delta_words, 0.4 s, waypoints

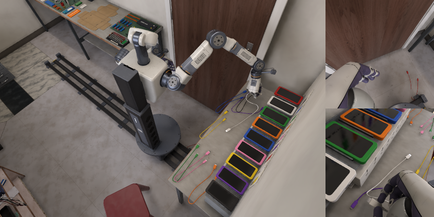R 529 1176 833, 45 89 4, -53 30 -80, 2, tips 18 33 107, 19 55 109, 7 45 64, -10 43 57, -21 41 52. L -78 1320 1237, 6 74 -67, -68 -46 -57, 96, tips 15 12 123, 21 -106 124, 4 -106 125, -13 -107 122, -28 -104 102. Base. Camera 2104, -9 84 54, 99 10 0

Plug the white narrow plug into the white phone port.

R right 5 down 7 near 4 tipaway 0 close 2t501503497i500497499m500500500r500500500l500500500 L right 0 tipaway 0 B500500500
